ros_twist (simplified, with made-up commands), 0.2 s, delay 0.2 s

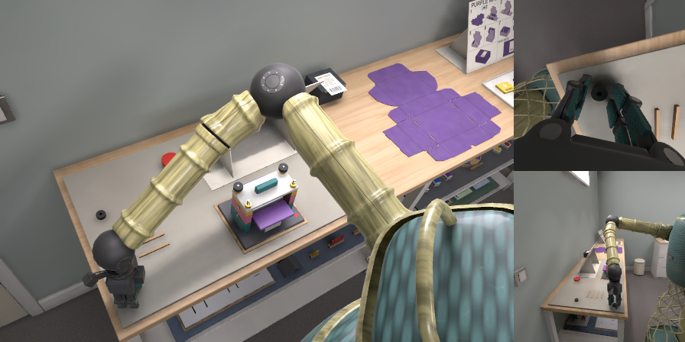R 597 143 40, -1 0 -100, 78 -63 -1, 40. Base. Camera 130 248 1097, 43 -46 -78, -65 -76 10

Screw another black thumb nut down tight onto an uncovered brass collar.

twist: {linear: {x: -0.001, y: 0.001, z: -0.005}, angular: {x: 0.00, y: 0.00, z: 0.00}}
gripper: {position: 0.040}
cmd_vel: {linear: {x: 0.000, y: 0.000}, angular: {z: 0.00}}
